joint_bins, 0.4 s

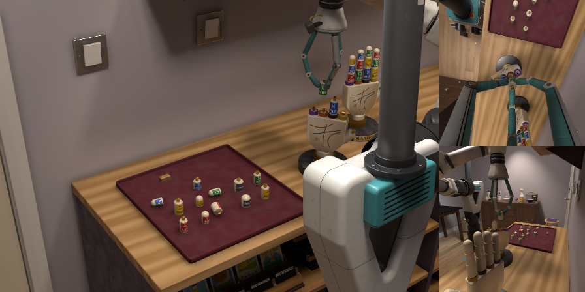R joints 112 66 -81 106 103 -111 62, 539 -397 250, 0 0 -100, 94 -34 -1, 15, tips 0 -13 198, 12 8 199, -12 8 198. Torso joints 269. Base. Camera -454 647 873, 71 -51 -49, -59 -81 -1

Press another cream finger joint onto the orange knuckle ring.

130 130 125 130 128 130 128 1 128 128 128 128 128 128 128 128 128 128 128 128 128
